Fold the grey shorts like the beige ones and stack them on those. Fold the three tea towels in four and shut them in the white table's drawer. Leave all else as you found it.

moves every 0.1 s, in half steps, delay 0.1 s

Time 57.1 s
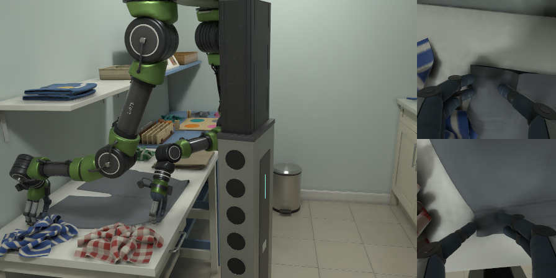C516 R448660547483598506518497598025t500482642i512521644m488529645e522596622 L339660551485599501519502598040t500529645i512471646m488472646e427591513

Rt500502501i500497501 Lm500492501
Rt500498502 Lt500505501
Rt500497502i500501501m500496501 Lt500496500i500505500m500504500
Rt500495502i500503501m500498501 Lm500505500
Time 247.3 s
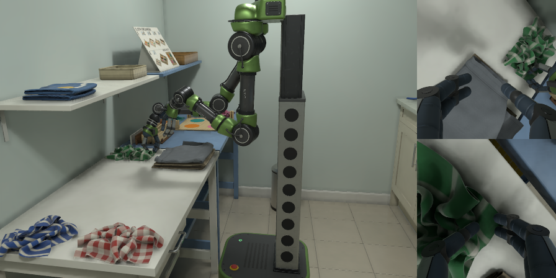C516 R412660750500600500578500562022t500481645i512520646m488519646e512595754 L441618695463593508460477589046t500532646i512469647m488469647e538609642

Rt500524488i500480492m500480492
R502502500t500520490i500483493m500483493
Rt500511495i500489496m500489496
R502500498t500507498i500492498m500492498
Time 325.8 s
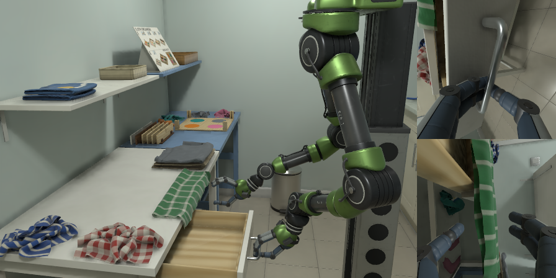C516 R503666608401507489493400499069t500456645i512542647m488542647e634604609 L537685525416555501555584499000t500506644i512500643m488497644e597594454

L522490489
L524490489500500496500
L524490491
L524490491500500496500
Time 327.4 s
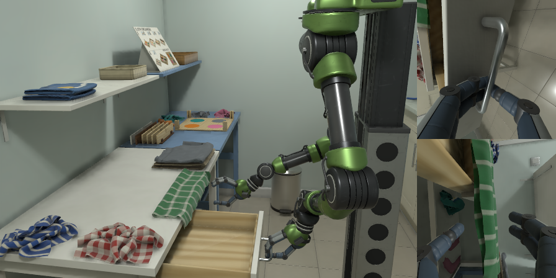C516 R503666608401508489493400499069t500456645i512542647m488542647e634604609 L547685523420560502560580499000t500506644i512501643m488497644e582592449

L522488489
L522488489498500496500
L522488489498500496500
L522488489
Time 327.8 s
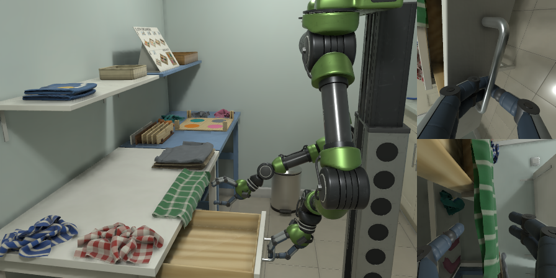C516 R503666608401508489493400499069t500456645i512542647m488542647e634604609 L550685523421561501561579499000t500506644i512501643m488497644e577592449

L522488489500500496500
L522488489
L522488489500498496500
L522488489500498496500
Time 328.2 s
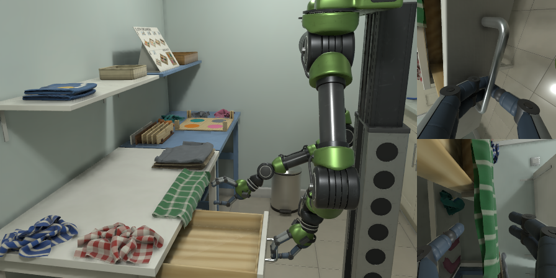C516 R503666608401507489493400499069t500456645i512542647m488542647e634604609 L552685522422563502563578499000t500506644i512501643m488497644e571591449

L520488489
L516488492498500496500
hold
L508488492
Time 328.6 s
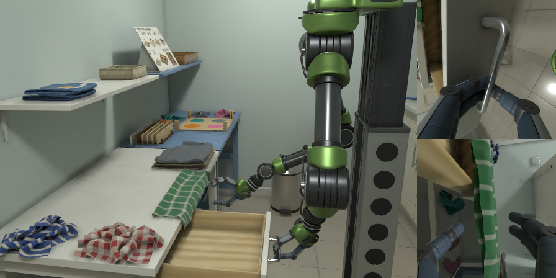C516 R503666608401508489493400499069t500456645i512542647m488542647e634604609 L554685522423564501564577499000t500506644i512501643m488497644e569591449

hold
hold
L502498500500500500500
hold
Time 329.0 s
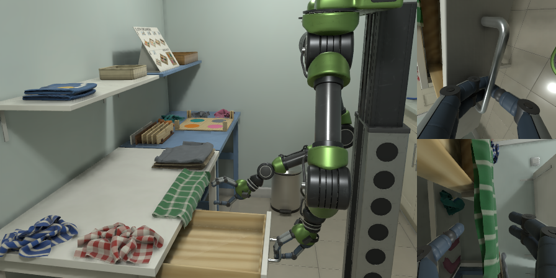C516 R503666608401507489493400499069t500456645i512542647m488542647e634604609 L554685522423564501564577499000t500506644i512501643m488497644e570591449

L504498500t500477486i500512494
hold
L502500500500500500500t500479487
hold
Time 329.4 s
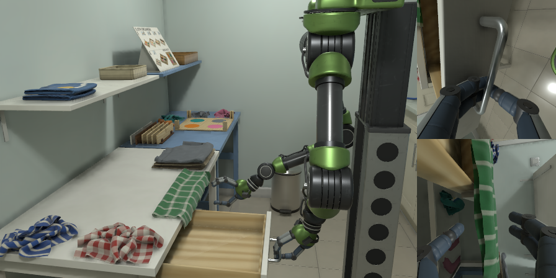C516 R503666608401507489493400499069t500456645i512542647m488542647e633604609 L554685522423564501564577499000t500504643i512501644m488497644e570591450

Lm500514493
L502496500i500512493m500513493
Lt500481488i500511493
L502500500m500512493
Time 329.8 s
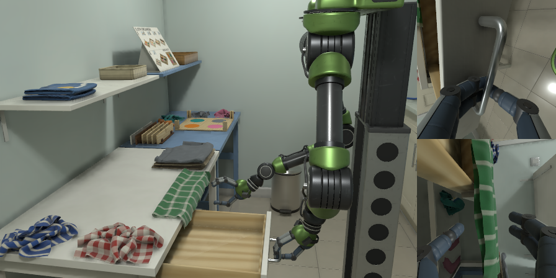C516 R503666608401507489493400499069t500456645i512542647m488542647e633604609 L554686522423564502564577499000t500503643i512500644m488498644e570592450

hold
Lt500482488i500510494
Lt500483488
Lt500485489i500508494m500510494
Lt500497497i500499500m500501499
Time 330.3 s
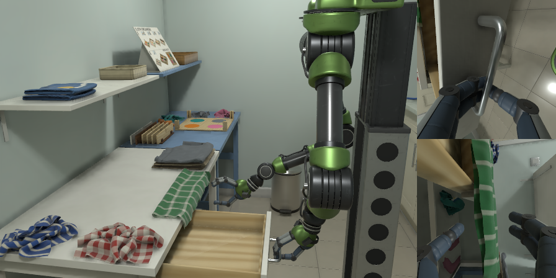C516 R503666608401507489493400499069t500456645i512542647m488542647e633604609 L554686522423564501564577499000t500503641i512499643m488498643e570592450

Lt500509503i500490504m500493503
Lt500518503i500481504m500484503
Lt500520503i500479504m500482503
Lt500514501i500486501m500487501
Lt500506500i500494500
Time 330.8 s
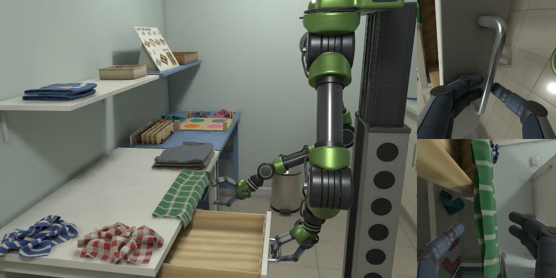C516 R503666608401507489493400499069t500456645i512542647m488542647e633604609 L554686522423564501564577499022t500521645i512481647m488483647e570592450

Lt500501500m500498500
Li500499500
Lt500499501
hold
Lt500499500i500500501
Lt500499500m500501500
L512486498t500499500
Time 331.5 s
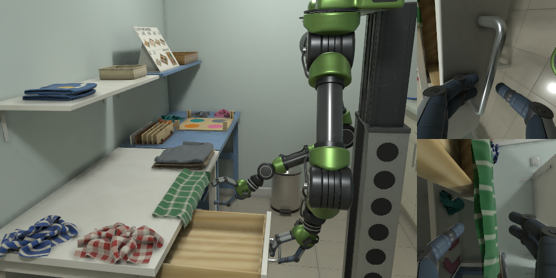C516 R503666608401507489493400499069t500456645i512542647m488542647e633604609 L554686522423564501564577499026t500523645i512480647m488479647e570592450

L528466495500498498500t500499500i500501500
L536440495502496496500t500499500i500501499
L532422499504492494500t500501500i500499499m500499500
L514408506508486492500t500505500i500494500m500494500
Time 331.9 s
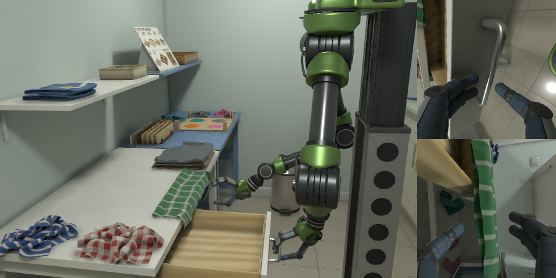C516 R503666608401507489493400499069t500456645i512542647m488542647e633604609 L558680521424565501565576500024t500522645i512481647m488480647e559589450

L494398510510480490500
L478394517512474488500t500504500i500495500
R502498500 L467396519514474488500
R498500500 L457412525514474490500
